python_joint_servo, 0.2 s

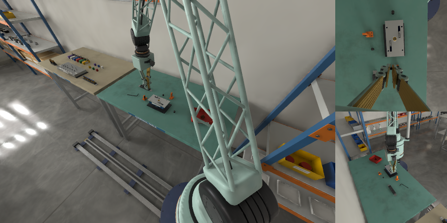R joints -4 37 98 0 43 -22, 826 58 135, 2 0 -100, -45 89 -1, 9. Torso joints 78. Base. Head -21 48. Camera 54 182 686, 63 -24 -74, -35 -94 0
arm.servo_j([-0.075, 0.648, 1.716, -0.006, 0.755, -0.387])
arm.gripper.move(0.009)
torso.move(0.078)
base.move(0.000, 0.000, 0.000)
head.move(-0.359, 0.834)

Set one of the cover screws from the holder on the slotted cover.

arm.servo_j([-0.082, 0.596, 1.816, -0.003, 0.729, -0.456])
arm.gripper.move(0.006)
